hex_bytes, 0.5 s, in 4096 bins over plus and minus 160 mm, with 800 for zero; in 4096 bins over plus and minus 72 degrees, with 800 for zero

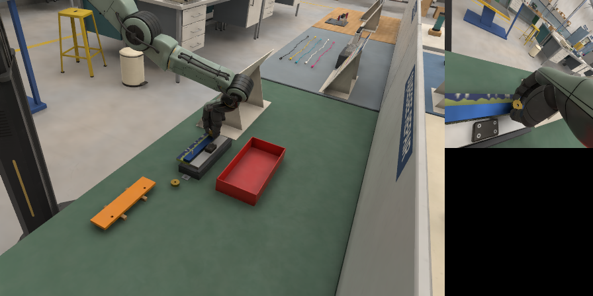R 25 638 1010, 1 100 0, -45 0 89, 19, tips 20 37 149, 31 75 150, 9 75 150, -13 52 67. Base. Camera 712, 6 57 82, 100 -10 0

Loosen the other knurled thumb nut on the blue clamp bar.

7FD80D7FD7F48087F9F5F8027CF80C80080080080280E806800800800800800800
